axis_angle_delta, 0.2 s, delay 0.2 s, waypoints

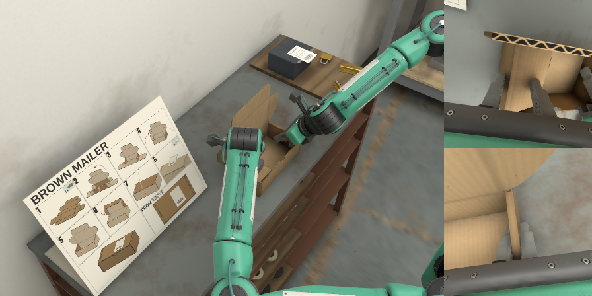R 678 -77 844, 65 4 -76, 7 -100 1, 9. L 647 122 885, 16 -32 -93, 8 -94 34, 39. Base. Camera 157 809 1891, 44 -52 -74, -76 -65 0

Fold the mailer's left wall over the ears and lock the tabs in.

right position: 0.1 0.1 -0.6; rotation: 0.65 -0.76 -0.05 1.3; gripper: 0.0
left position: 0.9 -0.1 -1.6; rotation: 0.83 -0.54 0.12 20.2; gripper: 3.5
base: 0.0 0.0 0.0
